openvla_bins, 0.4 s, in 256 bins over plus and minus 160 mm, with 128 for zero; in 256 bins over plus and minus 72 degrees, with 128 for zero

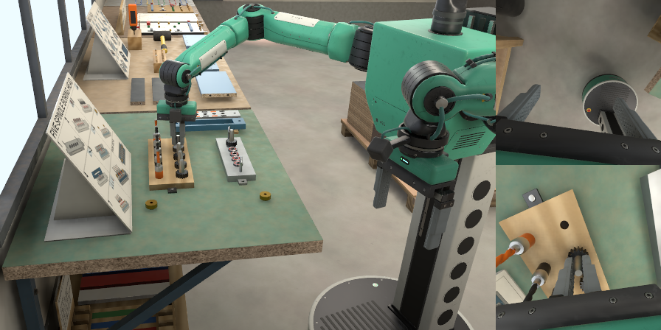R -211 -74 1499, -3 89 46, 100 3 1, 13. L 244 84 771, -3 89 46, -42 -43 80, 110. Base. Camera 675, 4 -89 -46

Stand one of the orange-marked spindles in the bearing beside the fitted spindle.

131 116 122 128 127 128 0 128 128 128 128 128 128 255 128 128 128
